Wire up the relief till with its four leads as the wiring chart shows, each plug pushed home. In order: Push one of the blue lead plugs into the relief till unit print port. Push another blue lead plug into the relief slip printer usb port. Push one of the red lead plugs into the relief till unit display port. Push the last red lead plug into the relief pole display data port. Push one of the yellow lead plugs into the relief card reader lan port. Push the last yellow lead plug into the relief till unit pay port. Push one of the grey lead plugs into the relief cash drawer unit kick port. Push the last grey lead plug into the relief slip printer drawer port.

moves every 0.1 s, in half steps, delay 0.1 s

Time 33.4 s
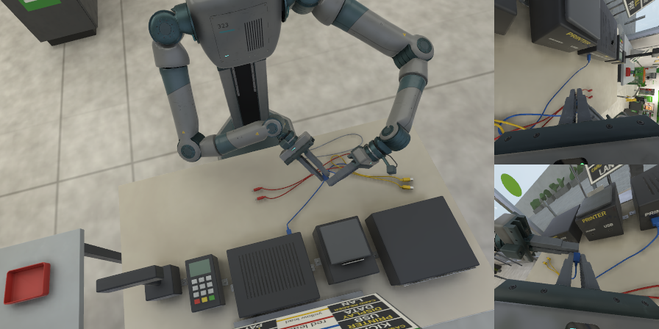C565 R542758351567544441430564468016e415753388 L544759345430564468442423474018e620711447

hold
L502494502
L510488505
R498500496498500504500 L525478508500498496500
R499504486495504514500e522482482 L543470518501498490500
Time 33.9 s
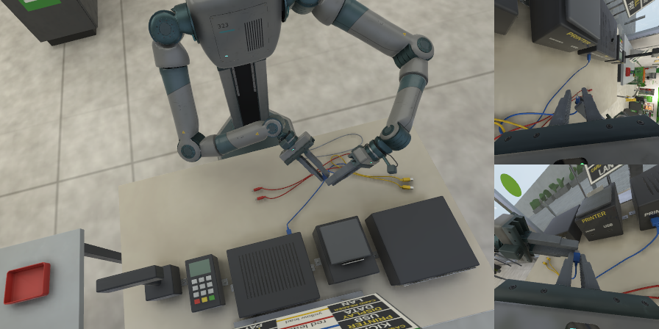C565 R542758351567544441430564468016e415753388 L545758345430564468442423474027e620710447

R501514466489510533500e553466471 L564470530504498478500
R503524444481516555500e590450460 L586476546508496461500
R504532428478522568500e616438460 L609486562513494441500
R503532422475524576500e629432467 L628490576517492425500
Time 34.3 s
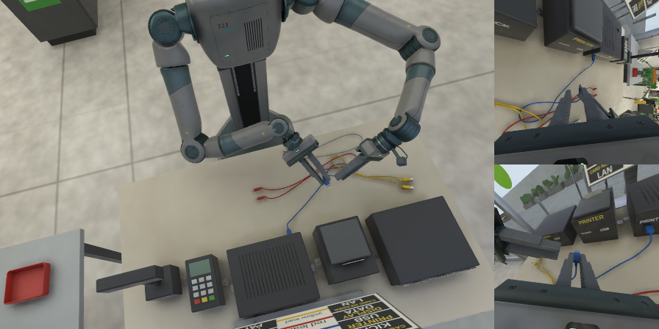C565 R543761346557550435420550468016e422749384 L555754350438572468434430471027e624703452

R503532424478522570500e622436479 L637490583519492417500
R502534428481518557500e603448491 L639490585518492415500
R502534438488514539500 L622488573517492425500
R500528454 L592488554513492441500
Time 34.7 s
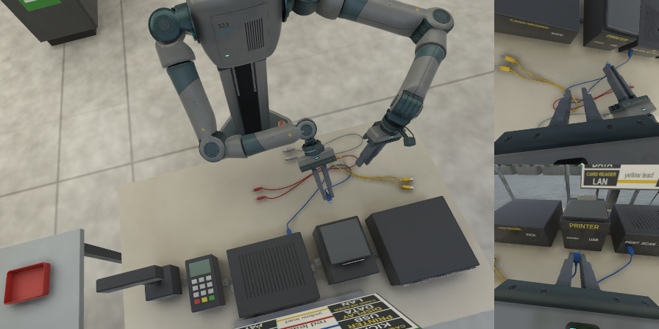C565 R544767333526558422404509475016e442738380 L577753363477594475413468463027e629691457

R500520474497502508500 L555490535509496463500
R499510488 L525494516504498480500
hold
L500498504
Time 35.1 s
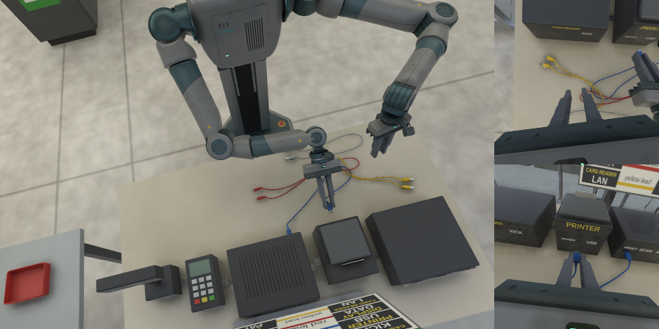C565 R544772326518557420402500478016e447736380 L589752370503598480409494459027e630688457

R498498502500500500500
hold
R498498502
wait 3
R490502495
R483508486
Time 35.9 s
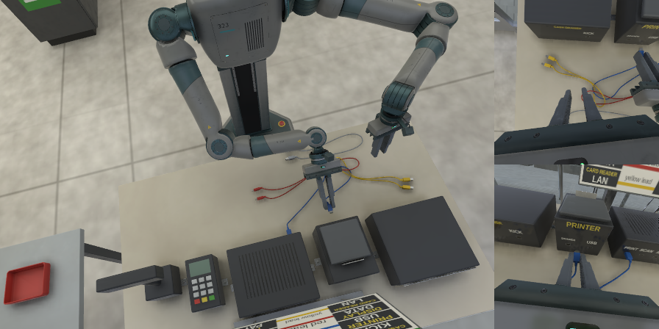C565 R544772326518557420402500478016e447736380 L590752370504598480409495459027e630688457

R472516475
R465522467
R459524460
R461522460
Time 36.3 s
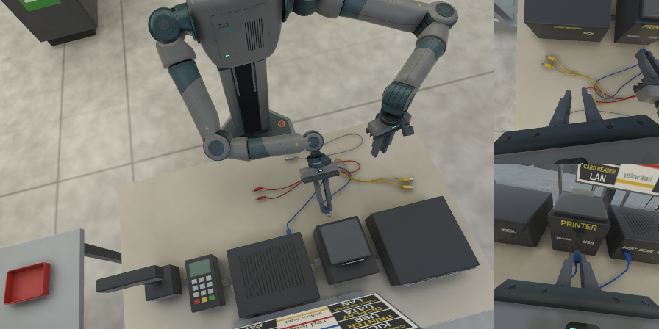C565 R541774323518557420402500478016e444737380 L590752370504598480409495459027e630688457

R473516469e479496490
R486508479
hold
R499498494
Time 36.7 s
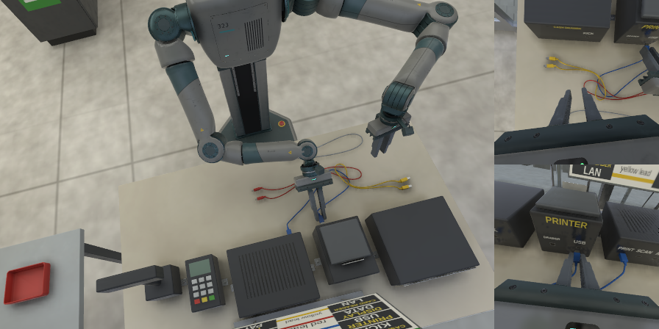C565 R536778317518557420402500478016e439737378 L590752370504598480409495459027e630687457

hold
hold
hold
R496498500
R494500495
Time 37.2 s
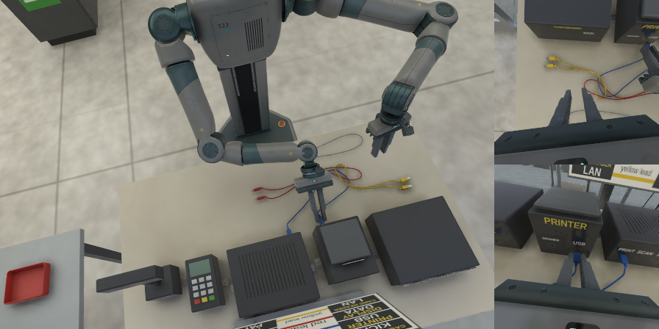C565 R537778316518557420402500478016e440737378 L590752370504598480409495459027e630687457

R495500490
R497498486
R500498482
R502498482
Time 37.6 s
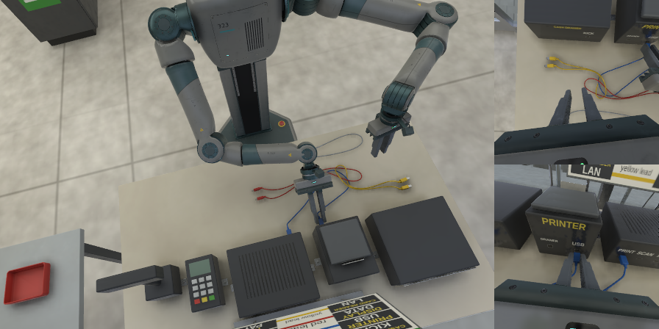C565 R536778314518557420402500478016e439737378 L590752370504598480409495459027e630687457

R501498486
L498498500
hold
hold
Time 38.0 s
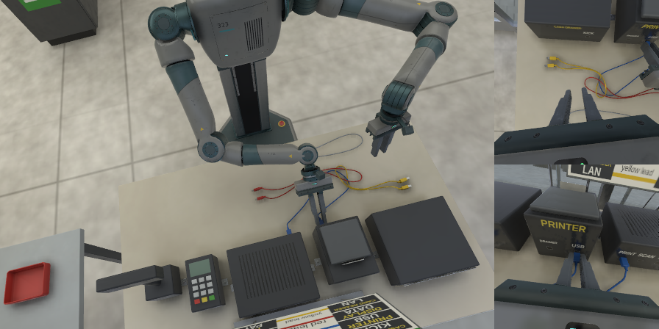C565 R537778313518558420402500478016e440736377 L590751371504598480409495459027e630688457

R499498484
R502498480
R502498480
hold
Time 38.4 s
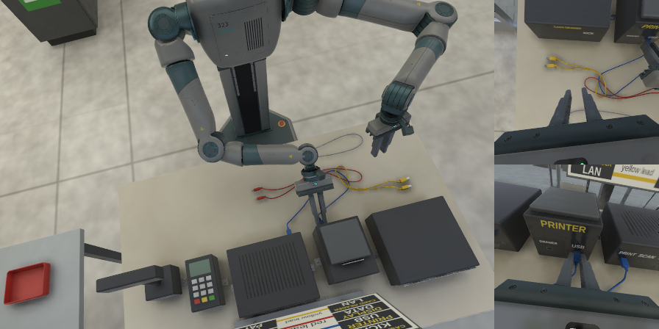C565 R537778312518558420402500478016e441736377 L590751371504598480409495459027e630688457

R499498488
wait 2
R499498492
R498498496
R498498500
R498498502498500498514
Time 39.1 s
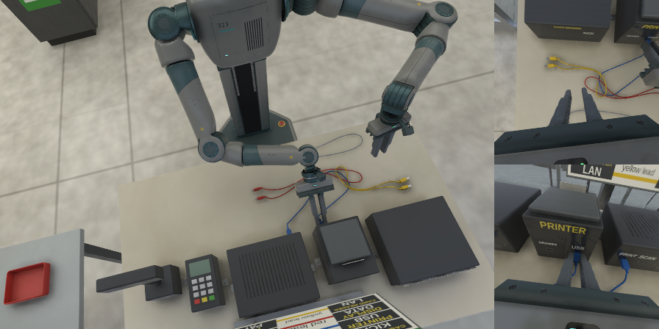C565 R537778312518558420402500478016e441736377 L590751370504598480409495459027e630688457

hold
hold
hold
R495494506
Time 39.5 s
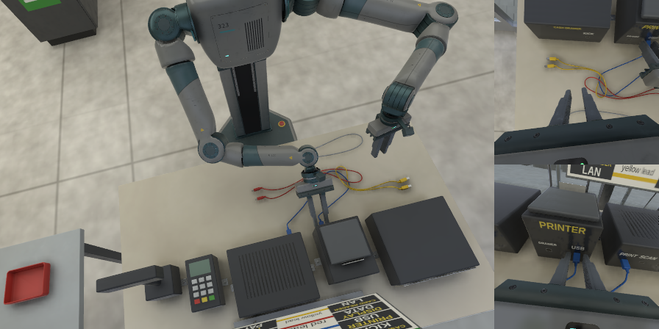C565 R537778312518557420402500478030e440736377 L590752370504598480409495459027e630687457

R495492510
R492486517
R491472533e495496493
R488456547
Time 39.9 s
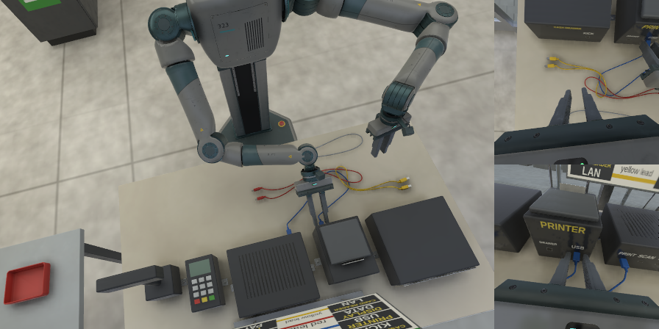C565 R537777313518557420402500478030e440736377 L590752370504598480409495459027e630687457

R485440557
R481430560500500502506 L494498501500502500500
R463428557504500502500 L478500496500510500500
R437434549508498505500e458488480 L455504490498520500500
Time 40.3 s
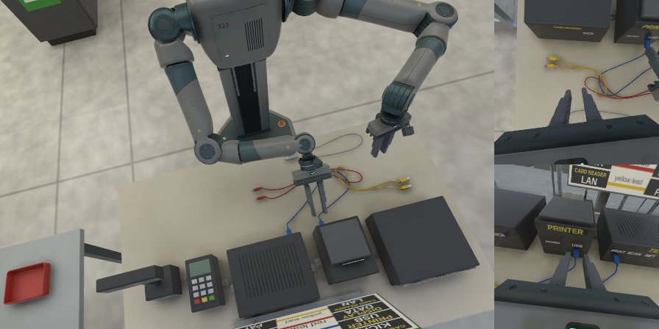C565 R534769321518557420402500478036e437736376 L590752370504598480409495459027e630688457

R399452533514498505500e420490473 L421508481494536501500
R368470520517496508500e390490472 L390512472492552501500
R346484510521494510500e368490474 L363516466490566503500
R339488508523494510500e359484481 L347518462488574503500
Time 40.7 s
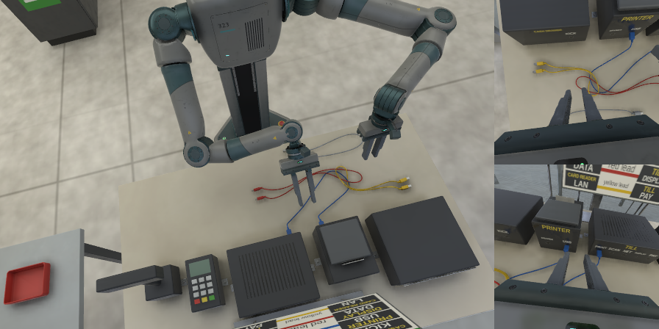C565 R521760328518563424403499476036e425735372 L579753367499597477403494476027e628690452

R341488508523494510500e359480487 L341520462488576503500
R345488508521494510500e362476494 L341520462488576503500
R343490508521494510500e359472501 L345520464488574505500
R339490506523494510500e355464507 L348518466488574505500
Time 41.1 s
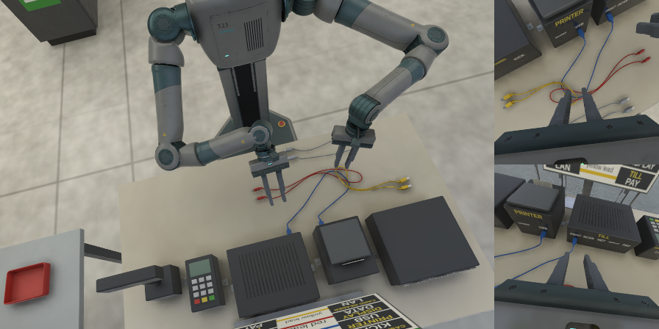C565 R494758329517573433404497472036e401732370 L553757360487596474402492520027e621695438

R335488507523494510500e352456515 L346518466488574505500
R335488507525494510500e353450523 L342518466488576503500
R339488508523494510500e359446529 L340518466488576503500
R343488508523494510500 L340518466488578503500
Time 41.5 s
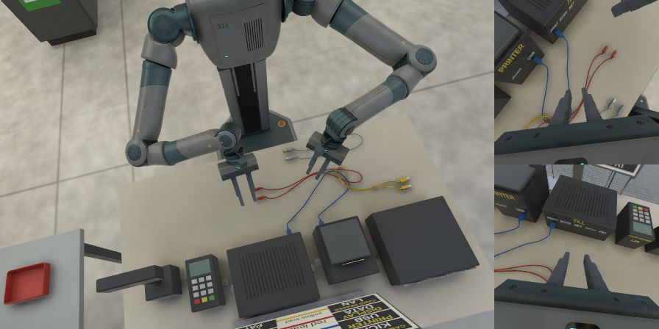C565 R467757330515581444406495467036e376725372 L527760354474594476421493560027e611701424

R343488508523494510500 L342520468488576505500
R340488510523494510500 L348522468488574505500
R338486510523494510500 L372530476490564505500
R337486509523494510500 L401536481490550503500e422520449
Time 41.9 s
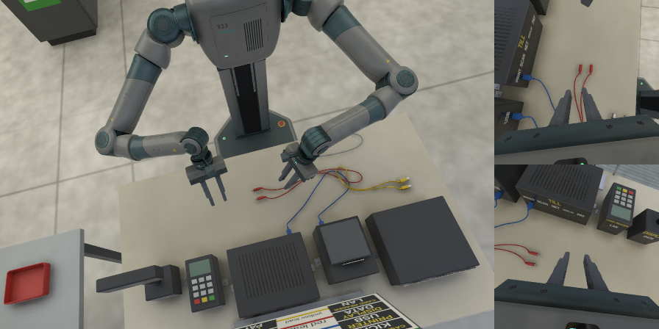C565 R441755331512589456407495463036e352715379 L500764348463592485455497589027e594705408

R338484510523494510500 L439538490494530501500
R340484510523494510500 L470534495496514502500
R348484510521494510500 L492522501
R361484510519494510500 L502510502
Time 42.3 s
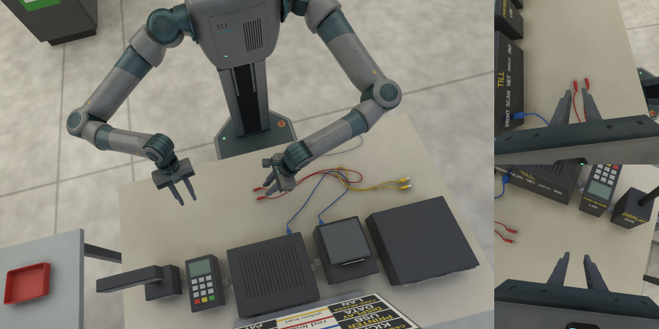C565 R413753332508595469409495459036e333703391 L487771345459591491477500597027e584708401

R387488508515496507500
R417490507512496505500
R453494504508498505500
hold
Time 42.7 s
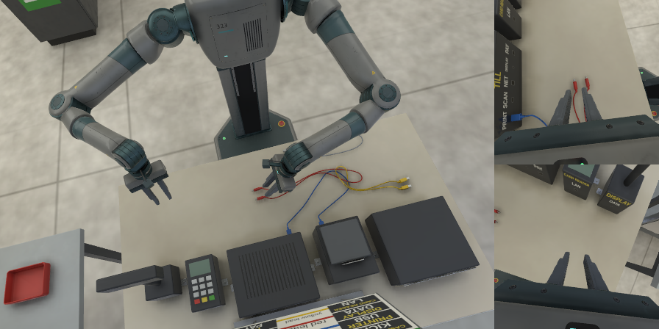C565 R392751333505598479411495456036e323694401 L487772345459590490477500597027e584709401

hold
hold
hold
L500498502
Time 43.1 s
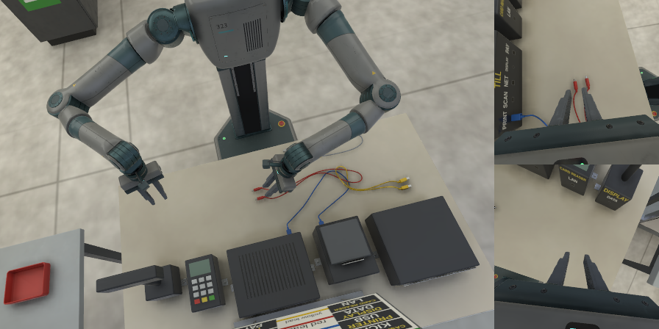C565 R389751333504598480411495455036e322693401 L487772345458590490477500597027e584709401

hold
hold
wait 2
R504498504 L504498504
hold
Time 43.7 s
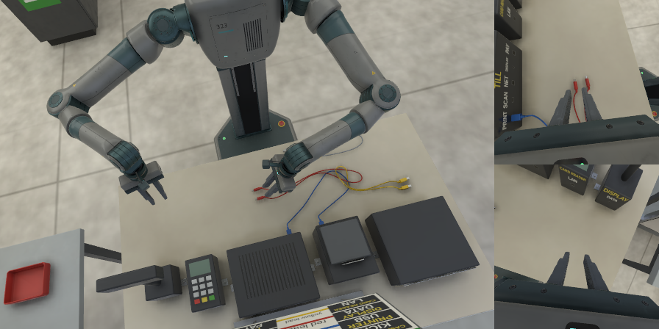C565 R389751333504598480411495455036e322693401 L487772345459590490477500597027e584709401

R504498504
L504500502
hold
hold
hold
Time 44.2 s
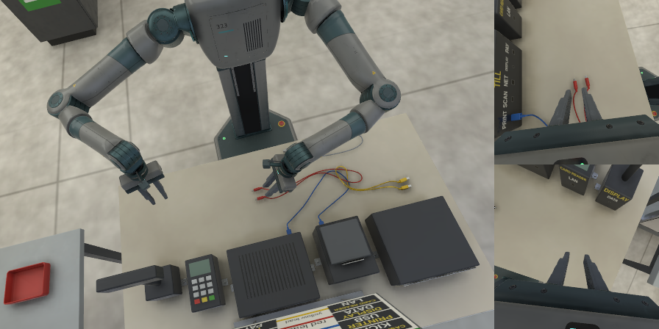C565 R389751333504598480411495455036e322694401 L487772345459590490477500597027e584709402

L492510499495500516504
L480522496491500533500
L470540493487502555500
L467546489486500567500
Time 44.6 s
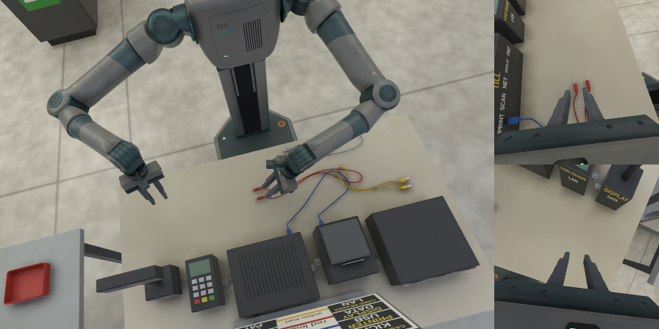C565 R389751333504598480411495455036e322694401 L485775344449585488477500597031e586713404

L475550490487500557500
L485546493491498537500
L492536497492498517500
R500498502 L496528500
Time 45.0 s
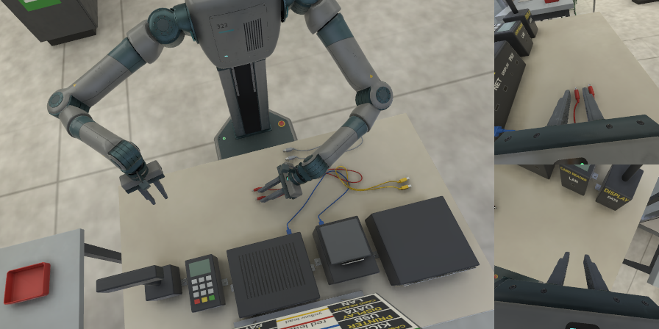C565 R390751333504598480411495455036e322694401 L481783343426566484478500598031e587729416

L500516502
L502506502500500502470
hold
hold
